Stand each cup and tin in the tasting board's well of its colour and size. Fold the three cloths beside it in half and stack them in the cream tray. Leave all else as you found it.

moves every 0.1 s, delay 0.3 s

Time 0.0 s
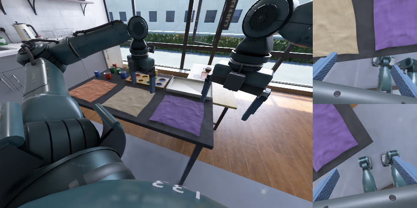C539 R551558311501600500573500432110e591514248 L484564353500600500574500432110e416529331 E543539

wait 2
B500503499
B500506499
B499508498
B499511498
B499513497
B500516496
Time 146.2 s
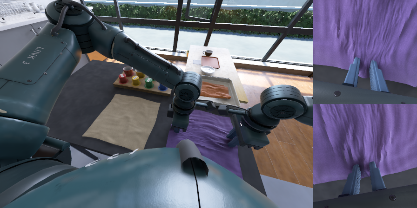C549 R570601289500600499524501597019e631544245 L521601302501600500476500403020e453521323 E514549

hold
R500501500500500500495 L499502500499500500494
hold
R501502499
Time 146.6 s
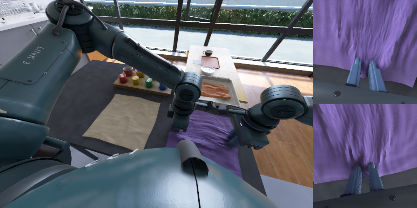C549 R569601289500600500524500597015e631544245 L521601302500600501476501403015e454520322 E514549

hold
hold
hold
R500500500500500500500 L500500500500500500500
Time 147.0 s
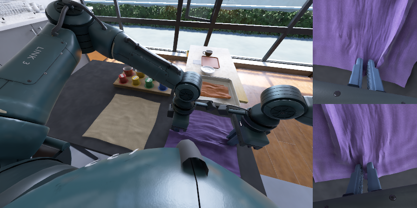C549 R569601289500600500524500597010e631544245 L521601302501600500476500403010e454521323 E514549

hold
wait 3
R500501500 L500498500
R500502500500500500497 L500494500500500500506
L500491501
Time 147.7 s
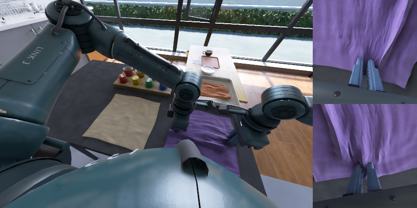C549 R569601289500600500524500597010e631544245 L521601302501600500476500403010e453521323 E514549

L500490500500500500514
R501502500500500500495 L500490498
L499491496500500500517
L499493496
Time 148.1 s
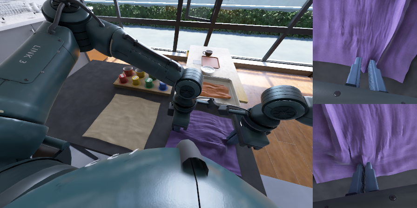C549 R569601289500600500524500597004e631544245 L521598302501600500476500403020e453519322 E514549

L499495496500500500517
L499497497
L500498498500500500514
hold
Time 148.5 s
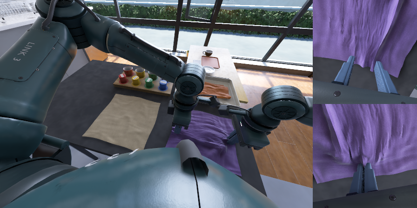C549 R569601289500600500524500597002e631544245 L521594301501600500476500403046e452517322 E514549

hold
L500500500
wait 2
L500502500500500501500
L499505499500500501505
L499509498500501501500
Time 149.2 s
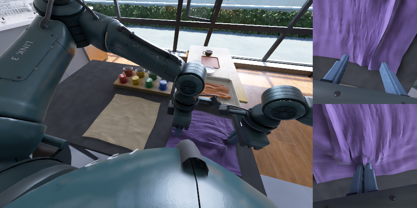C549 R569601289499600500524500597002e631544245 L521593300501600500476501403064e452517322 E514549

L499512498
L499513499
L500513500
L500510500
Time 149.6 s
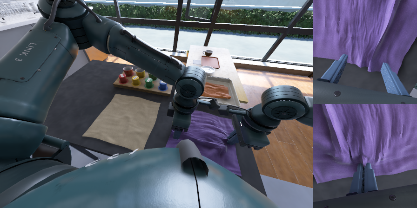C549 R569601289499600500524500597002e631544245 L520596299500600500475500403069e453518322 E514549

L500506500
hold
hold
hold
